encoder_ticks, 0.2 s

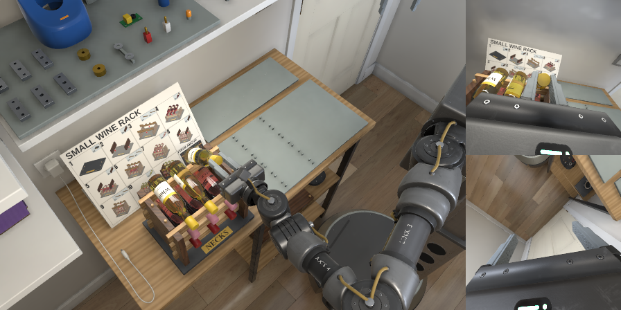R joints 142 54 -141 119 -71 21 -172, 432 -420 291, 0 0 -100, 68 74 0, 110. L joints 74 101 -97 126 13 -14 -99, 505 498 335, 97 -18 -17, -18 -98 0, 23. Torso joints 874. Base. Camera 134 903 1216, 34 -42 -84, -78 -62 0
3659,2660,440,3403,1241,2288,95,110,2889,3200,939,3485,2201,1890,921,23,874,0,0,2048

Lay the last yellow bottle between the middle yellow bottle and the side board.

3659,2660,440,3404,1241,2289,96,110,2865,3239,954,3506,2122,1897,942,0,874,0,0,2048
